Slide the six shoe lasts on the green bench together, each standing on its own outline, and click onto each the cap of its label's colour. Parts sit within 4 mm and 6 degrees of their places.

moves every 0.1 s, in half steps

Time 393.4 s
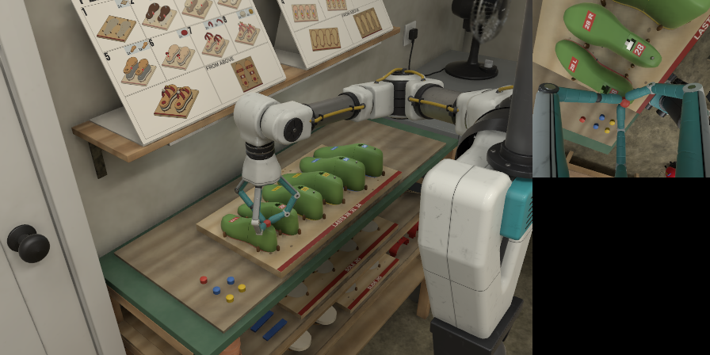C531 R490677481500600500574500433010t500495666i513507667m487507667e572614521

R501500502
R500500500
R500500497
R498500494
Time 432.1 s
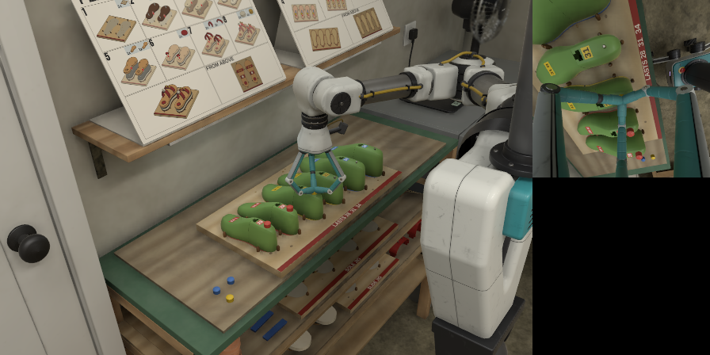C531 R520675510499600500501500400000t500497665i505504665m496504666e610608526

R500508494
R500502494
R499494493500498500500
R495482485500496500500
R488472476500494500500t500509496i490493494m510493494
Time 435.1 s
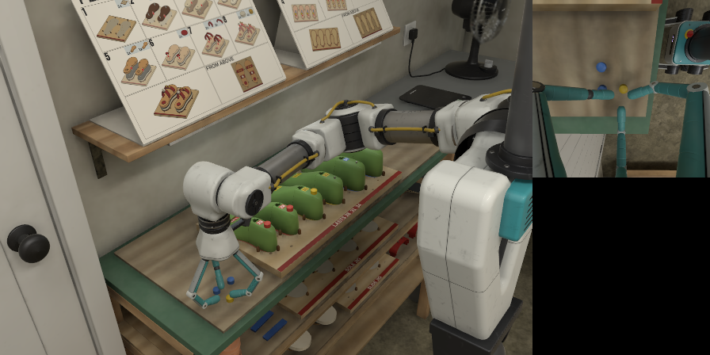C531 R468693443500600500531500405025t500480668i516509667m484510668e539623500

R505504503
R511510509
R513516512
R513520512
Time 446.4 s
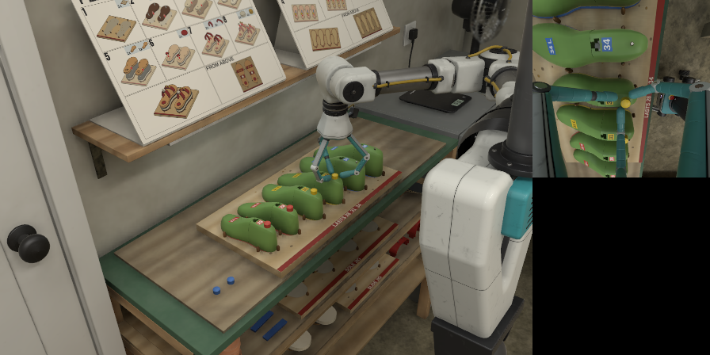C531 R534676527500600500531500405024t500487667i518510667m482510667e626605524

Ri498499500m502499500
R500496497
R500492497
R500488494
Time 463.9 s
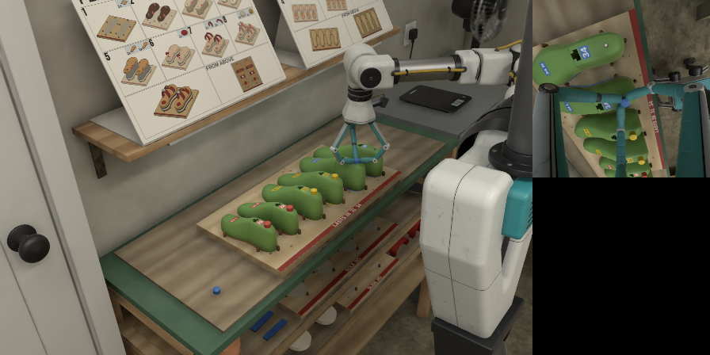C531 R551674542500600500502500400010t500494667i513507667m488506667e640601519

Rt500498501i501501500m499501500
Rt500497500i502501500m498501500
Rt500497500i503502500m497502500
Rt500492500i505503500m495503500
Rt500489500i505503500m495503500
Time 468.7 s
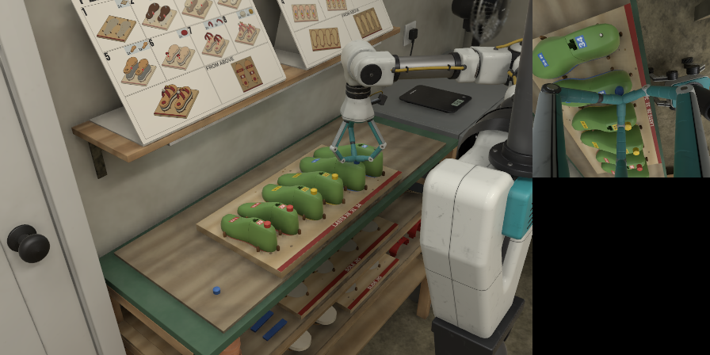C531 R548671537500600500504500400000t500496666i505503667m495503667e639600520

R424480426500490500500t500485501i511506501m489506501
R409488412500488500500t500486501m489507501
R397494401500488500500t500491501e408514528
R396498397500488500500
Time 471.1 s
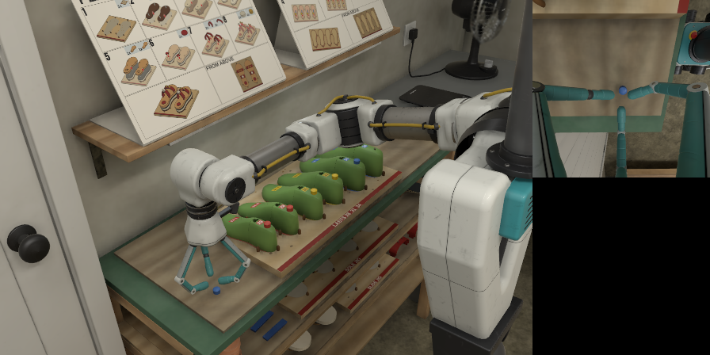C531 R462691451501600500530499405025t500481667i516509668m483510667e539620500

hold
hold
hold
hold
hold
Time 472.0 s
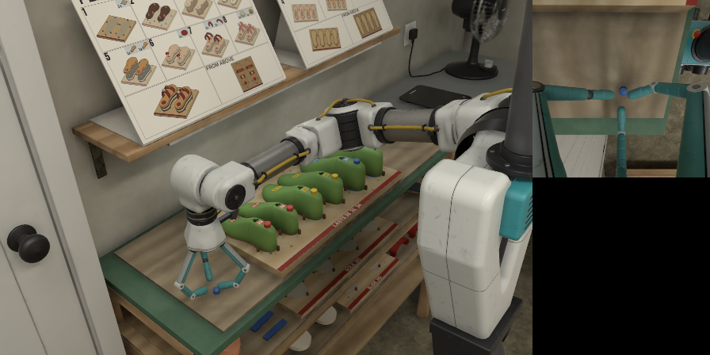C531 R461694450500600500531500405025t500481667i516509668m483510667e539621500

R512522511
R509524508
R505522503
R503518500
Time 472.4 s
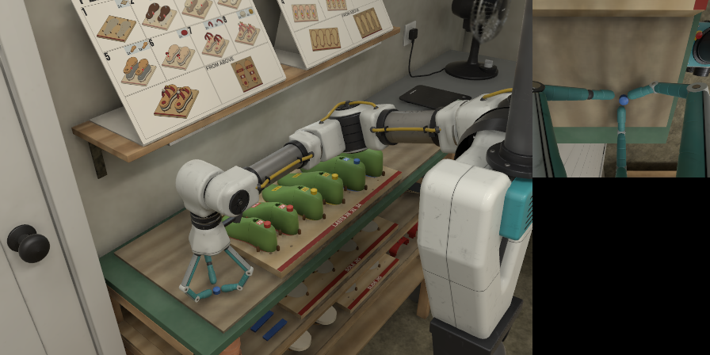C531 R463697452500600500531500405025t500481667i516509668m483510667e541623501

R500514497
R500508497
hold
R500506497i501500500
Rt500503501i496498500m504497500
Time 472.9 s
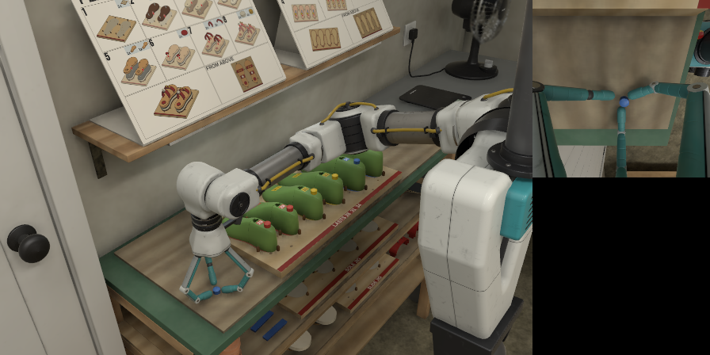C531 R463699452500600500531500405025t500481666i516510667m483510667e541624501

hold
Rt500503501
Rt500503501i496497500m504498500
Rt500503501i500500501m500500501
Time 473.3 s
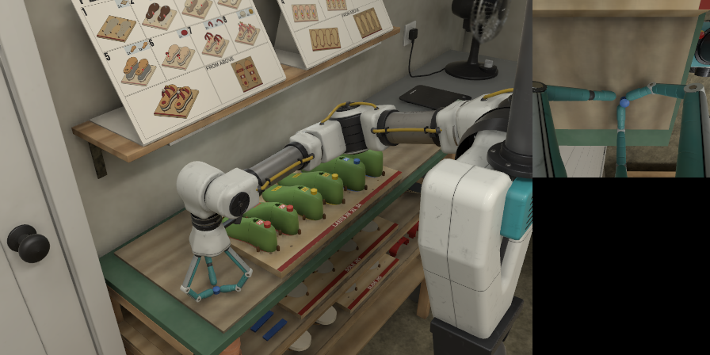C531 R462699453499600500531500405018t500483666i513508667m487507667e541624501

Rt500504501
Rt500504501i501501500
Rt500504501
Rt500504501
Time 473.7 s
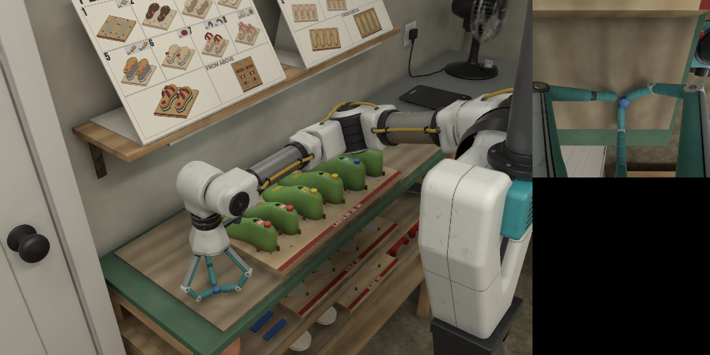C531 R462698453499600500531500405017t500486667i513508667m487508668e541624501

Rt500504501
Rt500504501
Rt500504501
Rt500504501
Rt500504501
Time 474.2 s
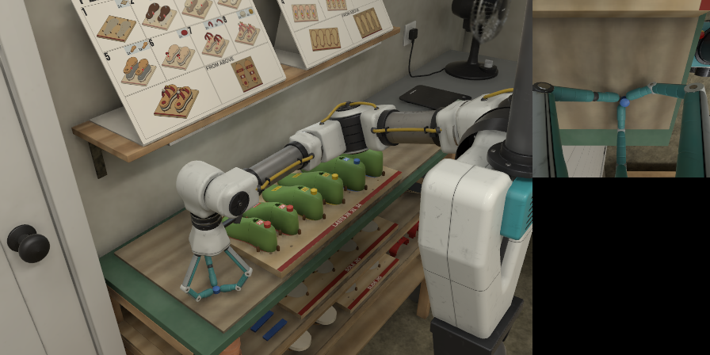C531 R462698453499600500531500405014t500490667i514508668m487508668e541624501

Rt500504501
Rt500504501
Rt500504501
Rt500504501
Rt500504501
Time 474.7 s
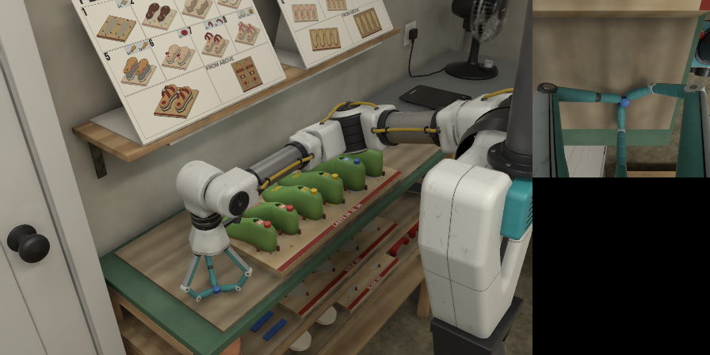C531 R462698453499600500531500405012t500493667i514508668m487508668e541624501

Rt500501499i498499498m503498498
Rt500502498i495497497m506497497
Rt500504497i492495496m508495496
R502504493502500499500
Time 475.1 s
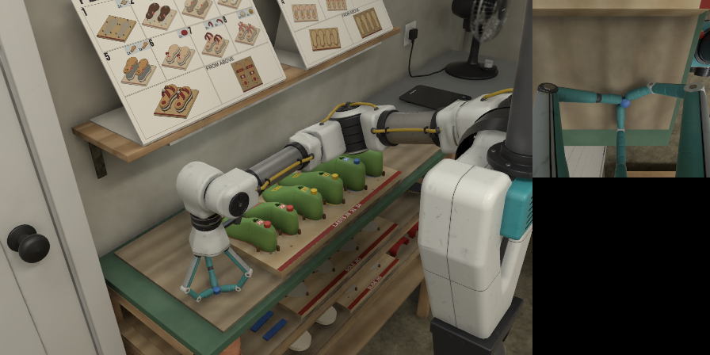C531 R462699453500600500531500405009t500495665i513507666m488506666e541624501

Ri492497497
Rm508498497
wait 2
R500502494t500503499i493498498m507499498
R500498494i494499498
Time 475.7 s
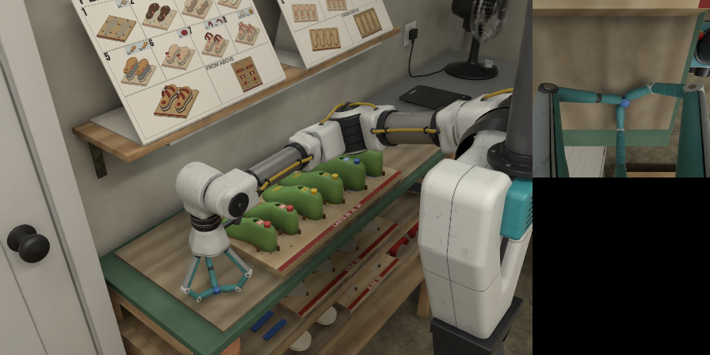C531 R462699452500600500531500405009t500495665i513506666m488505666e541624500

R502492496t500502499m506499498
R502484496
R500474497t500501500i495499498m505499498
R500468497
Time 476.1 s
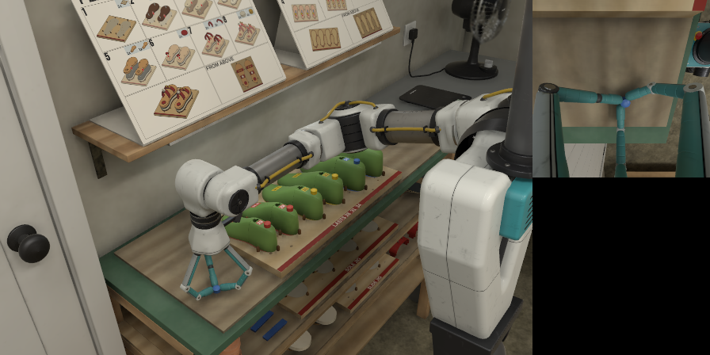C531 R463697452500600500531500405009t500496665i513507667m488506667e540623501

R500470497
R500478497
R500486497
hold
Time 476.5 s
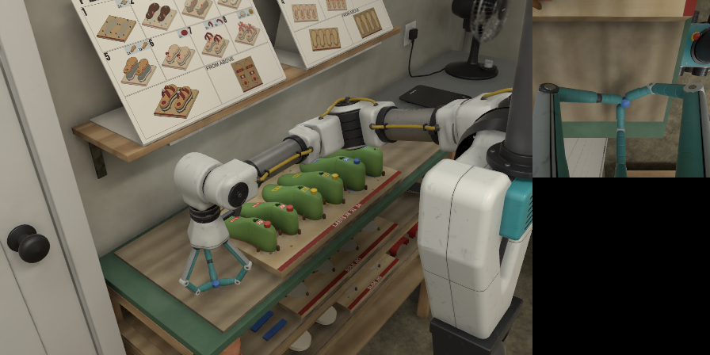C531 R463693452500600500531500405009t500495666i513507667m488506667e540621501

hold
hold
hold
R504496499
R511492504
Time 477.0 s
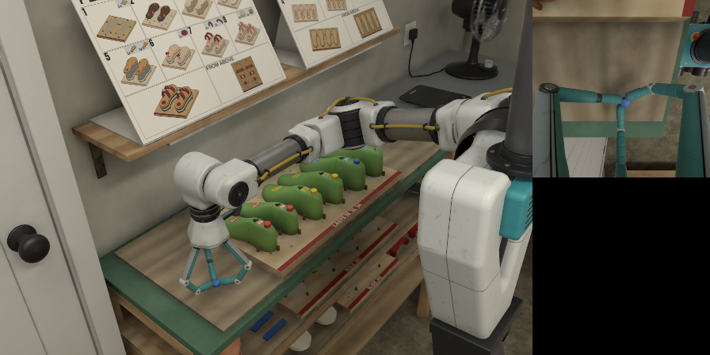C531 R463693452500600500531500405009t500495666i513507667m488506667e540621501

R522486510
R533478517m506499497
R546470524
R557462530
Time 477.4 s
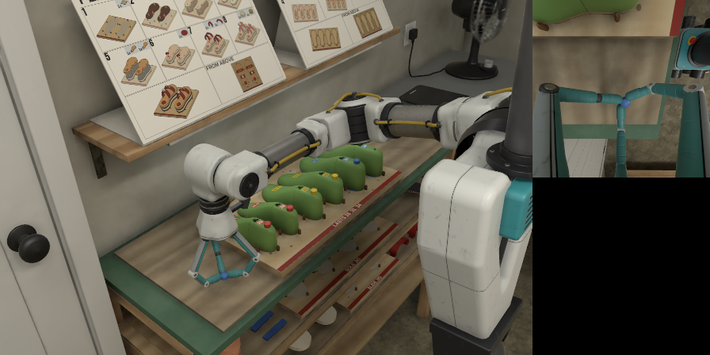C531 R468690455500600500531500405009t500495666i513507667m488506667e544620505

R572452538
R583446545e575470557
R591444548
R597442552
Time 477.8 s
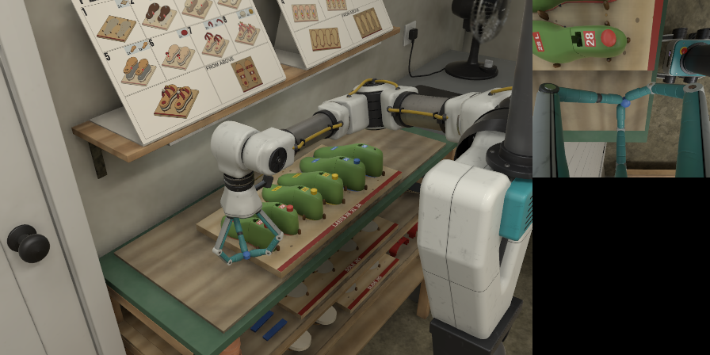C531 R481681463499600500531501405009t500495666i513507667m488506667e555616513

R595446556
R596452560
R594460564
R594466570502500499500
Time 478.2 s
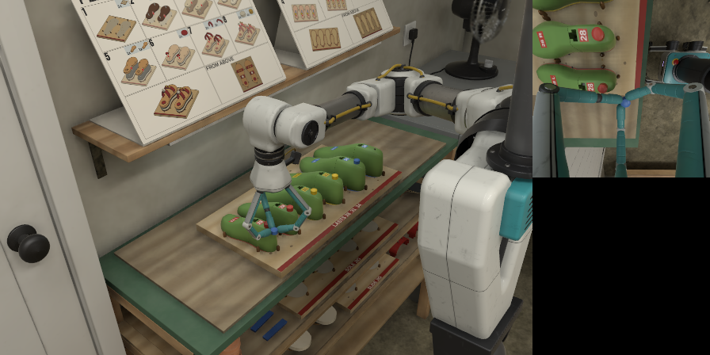C531 R496674473499600500531500405009t500495666i513507667m488506667e571612521

R590472575
R589478579
R588484582i494499497
R588488585500500500500
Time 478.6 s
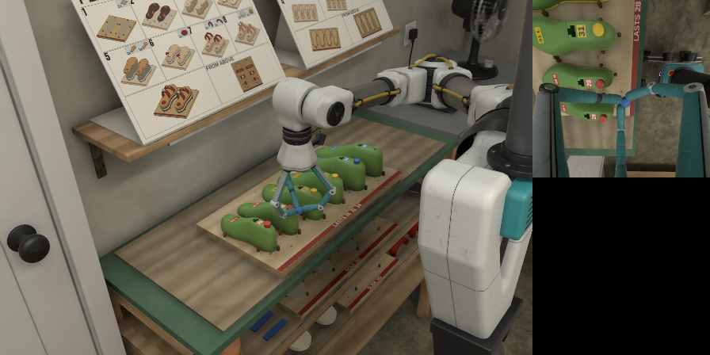C531 R509671485499600501531501405009t500495666i513507667m488506667e590609526

R588490585e630476505
R590490587
R590490587t500500501
R587490586502500499500
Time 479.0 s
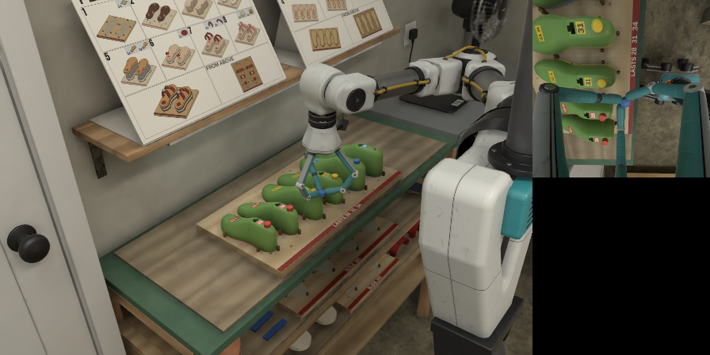C531 R523670499499600500531501405009t500495666i513507667m488506667e611605527

R587490586
R587488586t500501499
R586490589503500500500
R583490592
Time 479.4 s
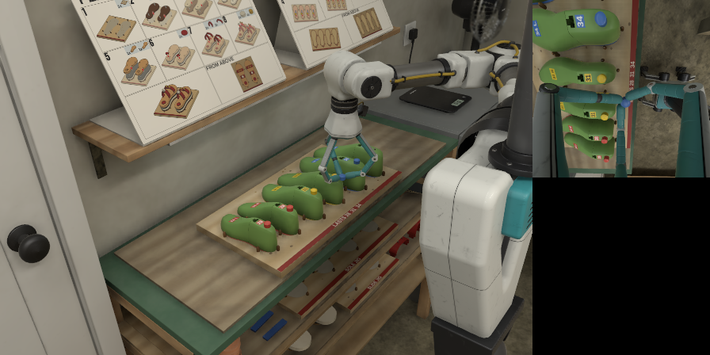C531 R538669516499600501531501405009t500495666i513507667m488506667e628602523

R580492594
R575492597
R571494599
R567496600500500497500
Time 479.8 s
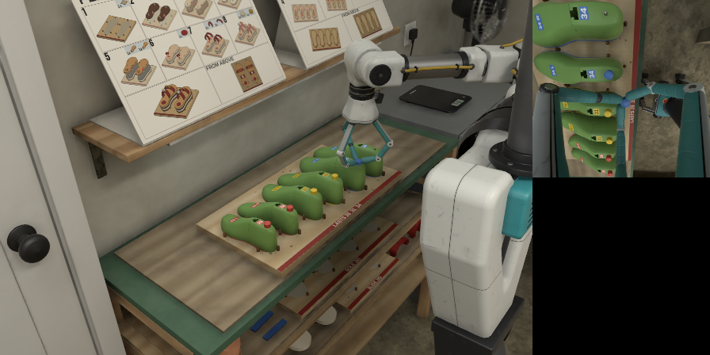C531 R550668532499600501531502405009t500495666i513507667m488506667e641599519

R562498600
R556500597m506500497
R548502588
R541502576
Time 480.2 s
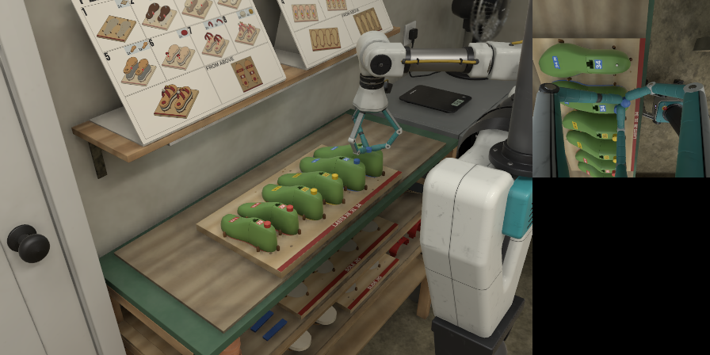C531 R559668548500600500531501405009t500495666i513507667m488507667e646598517

R532504559500500500500m506499497
R525504545
R516504528
R509502513502500499500t500499500
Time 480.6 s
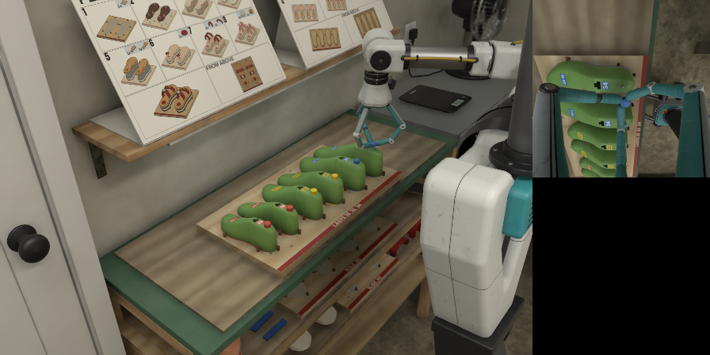C531 R563669555499600500531500405009t500495666i513507667m488507667e647598516

R504500505
hold
Rt500502499i495498498m505498498
hold
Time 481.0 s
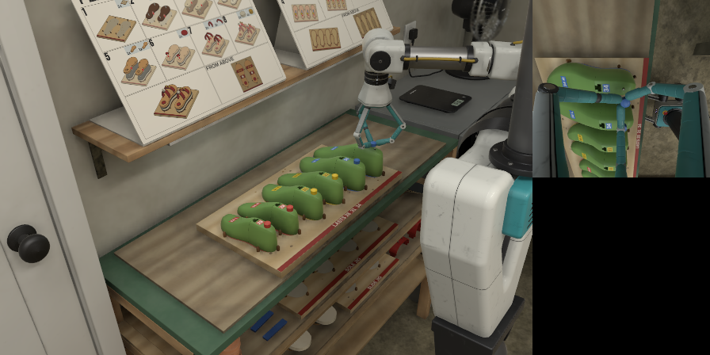C531 R563670556500600501531500405010t500495666i513507667m488506667e647598516

hold
hold
hold
hold
hold
R499496496
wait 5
R502500499
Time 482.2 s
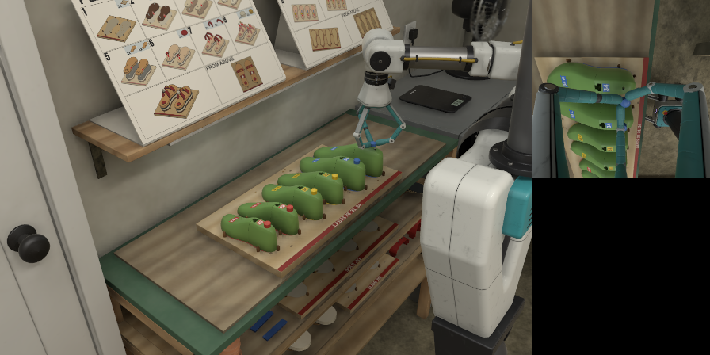C531 R563670556500600501531501405009t500495666i513507667m488506667e646598516

R504502502
R506508508
R510512512
R509512511
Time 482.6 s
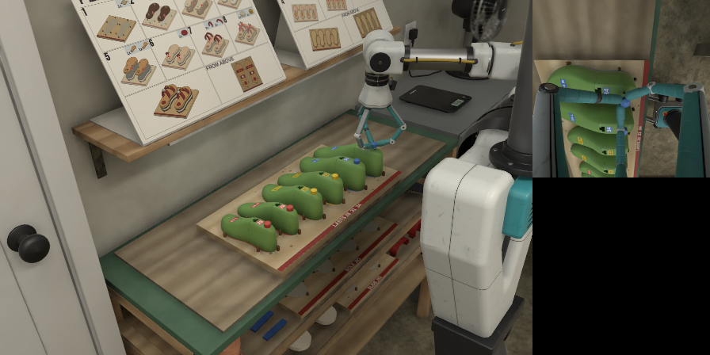C531 R564671557500600501531500405009t500495666i513507667m488506667e647599516

R508510509498500501500m505499497
R504508505
R501508502500500500500
R502506499
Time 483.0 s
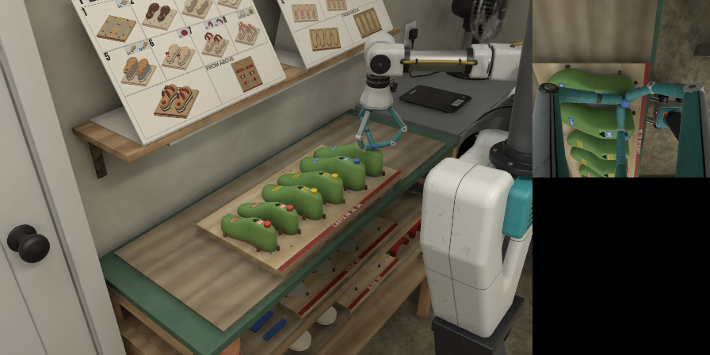C531 R565673558500600500531500405009t500495666i513507667m488506667e647599516

R502502499
R503500500
R504500502i495499498
hold
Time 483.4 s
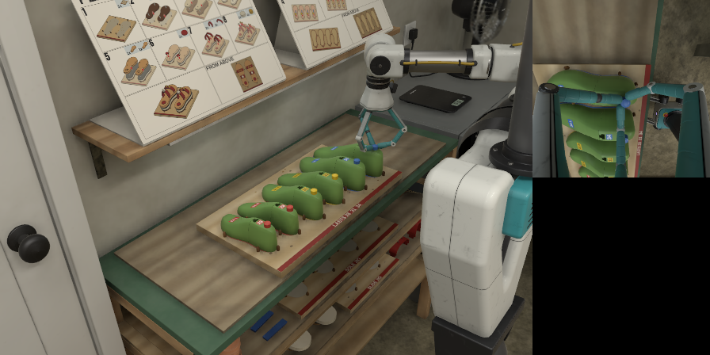C531 R565674559500600500531500405009t500495666i513507667m488506667e647599516

R502498499
R499500496
R498500494
hold
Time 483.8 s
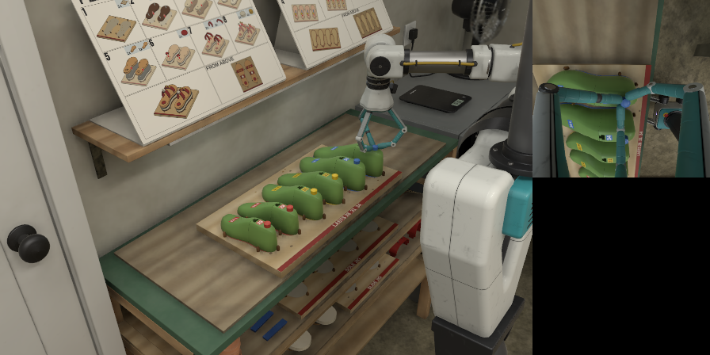C531 R565674559500600500531500405009t500495666i513507667m488506667e647599516

hold
Ri494499497
hold
hold
Rt500501500i497499499m503500499
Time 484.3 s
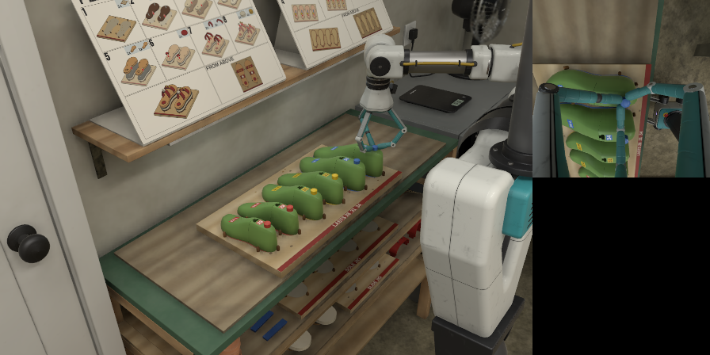C531 R565674559500600500531500405009t500495666i513507667m488506667e647599516

Rt500501500i500500501m501500500
Rt500499500i501501500m499500500
Rt500498500i502501500m498501500
Rt500497500i502501500m497501500
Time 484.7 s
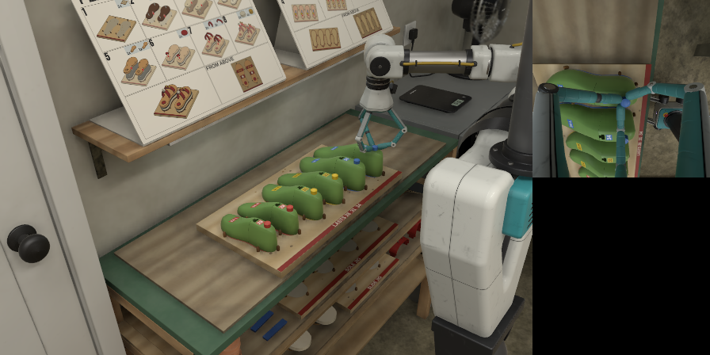C531 R565674559500600500531500405011t500494666i514507667m487506667e647599516

Rt500497500i503502500m497502500
Rt500489500i505504500m495504500
Rt500489501i503503500m497503500
Ri501501500m499501500
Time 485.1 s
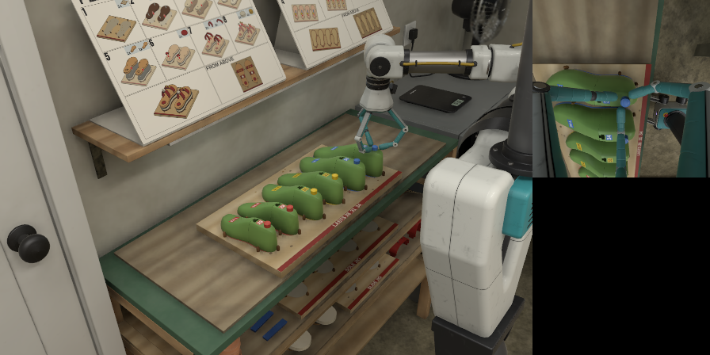C531 R565674559500600500531500405026t500484666i519511667m482510667e647599516

Rt500497501i498499500
R500496497
R500492497
R500488494
R502486490
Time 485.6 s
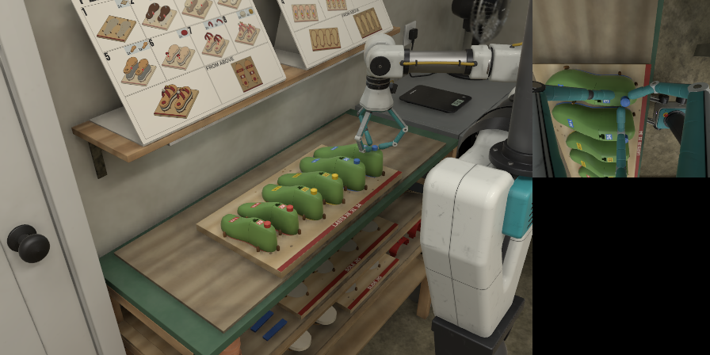C531 R565674559500600500531500405026t500481667i517510667m483510667e647599516

R505486488
R505488488
R504490489
hold
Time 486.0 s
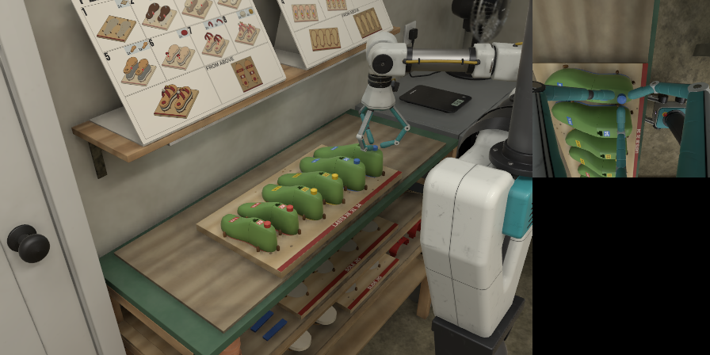C531 R566672557500600500531500405026t500481667i517510667m483510667e648599515

hold
hold
Rt500505500i496498500m504498500
hold
Rt500505500i496498500m504498500
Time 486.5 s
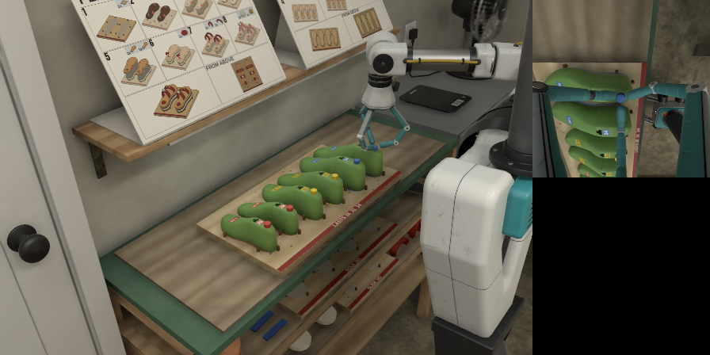C531 R566672557500600500531500405019t500485667i514508667m486508667e648598515

Rt500505500i496497500m504498500
Rt500505500i496497500m504498500
Rt500505500i496497500m504498500
Rt500505500i496498500m504498500
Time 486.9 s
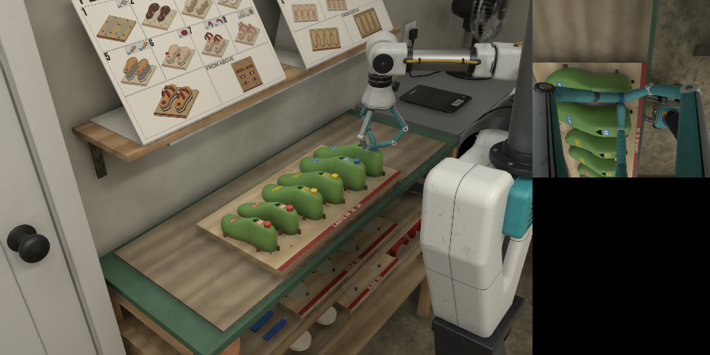C531 R566672557500600500531500405008t500491667i509505667m490506667e648598515

Rt500505500i496498500m504498500
Rt500505500i496498500m504498500
Ri496498500m504498500
R500500497i496497500m504497500
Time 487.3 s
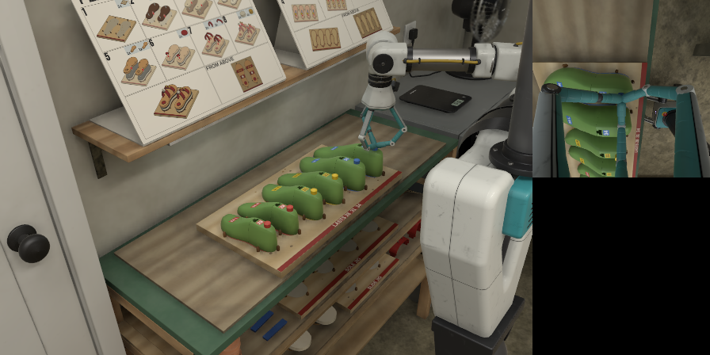C531 R566672557500600500531500405000t500496668i506504668m494504668e648598515

R500502497t500501499i499499499m500499499
R500508497t500504498i497498498m503498498
R500512497i496498497
R502516496t500504498
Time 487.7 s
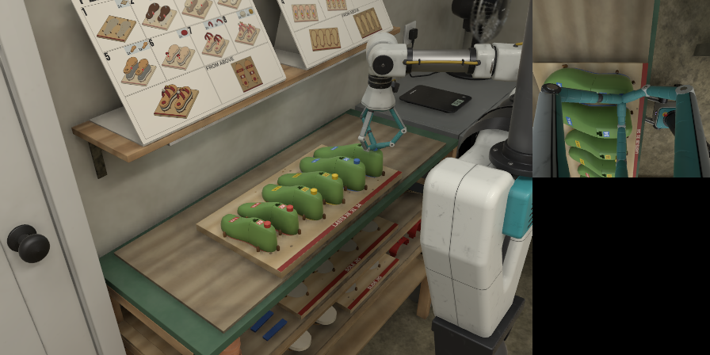C531 R566673557500600500531501405000t500496667i505504668m494504667e648599515

R500518494
Rt500506497i493495496m507495496
Rt500509495i489493493m510493493
Rt500510495i488492493m511493493
